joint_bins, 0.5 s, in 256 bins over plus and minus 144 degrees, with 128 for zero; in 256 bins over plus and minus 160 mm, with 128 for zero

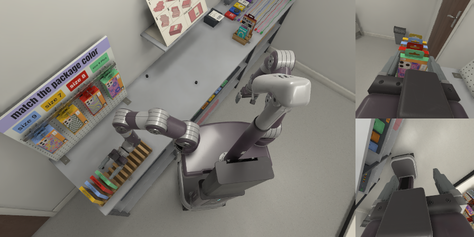R joints 8 19 34 116 0 12 -8, 345 -227 215, 0 0 -100, 0 -100 0, 94. L joints 73 57 39 91 60 -84 6, -11 623 200, -69 71 -17, 72 70 0, 74. Torso joints 819. Base. Camera -292 293 1435, 41 -7 -91, -11 -99 2

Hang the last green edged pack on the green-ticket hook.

128 128 128 128 128 128 128 255 131 129 127 127 125 129 126 201 128 128 128 128
